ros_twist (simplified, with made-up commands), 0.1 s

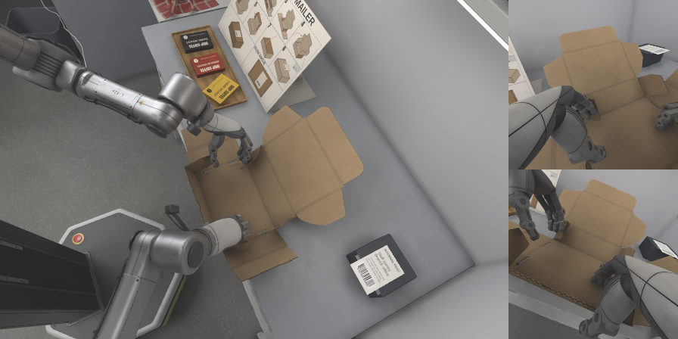R 435 -132 823, -2 24 -97, 100 -8 -4, 74, tips 11 6 133, 25 96 135, 7 97 135, -12 98 131. L 525 21 871, -14 -42 -90, -99 10 11, 60, tips 12 -13 134, 25 -91 135, 6 -89 135, -11 -89 131. Base. Camera 361 -311 1622, 26 34 -90, 90 -42 10

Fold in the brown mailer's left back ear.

right_twist: {linear: {x: 0.000, y: 0.000, z: 0.000}, angular: {x: 0.00, y: 0.00, z: 0.00}}
right_gripper: {position: 0.060}
right_thumb: {thumb_x: 0.000, thumb_y: 0.000, thumb_z: 0.000}
right_index: {index_x: 0.000, index_y: 0.000, index_z: 0.000}
right_middle: {middle_x: 0.000, middle_y: 0.000, middle_z: 0.000}
right_ring: {ring_x: 0.004, ring_y: -0.012, ring_z: -0.001}
left_twist: {linear: {x: 0.010, y: 0.046, z: 0.096}, angular: {x: -0.46, y: 0.41, z: -0.16}}
left_gripper: {position: 0.064}
left_thumb: {thumb_x: 0.000, thumb_y: 0.000, thumb_z: 0.000}
left_index: {index_x: 0.000, index_y: 0.012, index_z: 0.008}
left_middle: {middle_x: 0.000, middle_y: 0.000, middle_z: 0.000}
left_ring: {ring_x: 0.000, ring_y: 0.000, ring_z: 0.000}
cmd_vel: {linear: {x: 0.000, y: 0.000}, angular: {z: 0.00}}
